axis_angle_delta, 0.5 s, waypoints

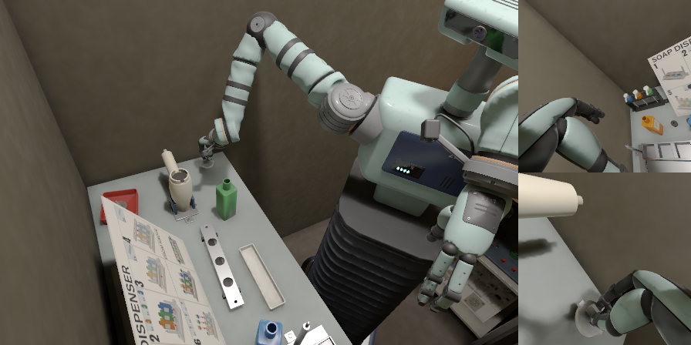R 86 -619 57, 0 0 -100, -42 -91 0, 1, tips 13 31 104, 17 46 105, 3 44 105. L 466 -36 439, 0 0 -100, -100 0 0, 81, tips 13 10 103, 18 -89 104, 3 -89 105. Base. Camera 749 -174 767, -68 -25 -69, -43 90 9

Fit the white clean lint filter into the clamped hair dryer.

right position: 7.1 0.0 10.2; rotation: -0.02 -0.01 1.00 31.8; gripper: 0.0; thumb: 0.1 1.6 -0.6; index: 0.0 -1.0 -0.4; middle: 0.1 -0.6 -0.3
left position: 0.0 0.0 0.0
base: 0.0 0.0 0.0
